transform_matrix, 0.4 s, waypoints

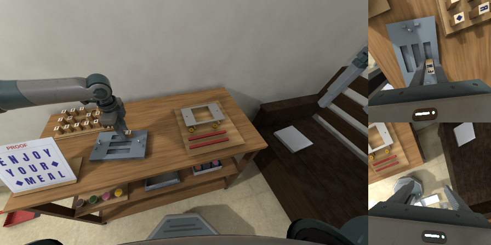R 388 -473 325, 0 0 -100, -30 -96 0, 102. L 539 254 52, 0 1 -100, 100 0 0, 29. Base. Camera 132 -6 585, 65 -4 -76, -6 -100 0
right matrix: 0.955 -0.295 0.004 0.388 -0.295 -0.955 -0.001 -0.473 0.004 -0.001 -1.000 0.325; gripper: 0.102
left matrix: 0.000 1.000 0.003 0.539 1.000 0.000 0.006 0.254 0.006 0.003 -1.000 0.052; gripper: 0.029
base: 0.000 0.000 0.000

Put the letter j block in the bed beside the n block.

right matrix: 0.955 -0.295 0.005 0.388 -0.295 -0.955 -0.001 -0.473 0.004 -0.001 -1.000 0.325
left matrix: -0.044 0.999 0.004 0.583 0.999 0.044 0.007 0.283 0.007 0.004 -1.000 0.095; gripper: 0.032
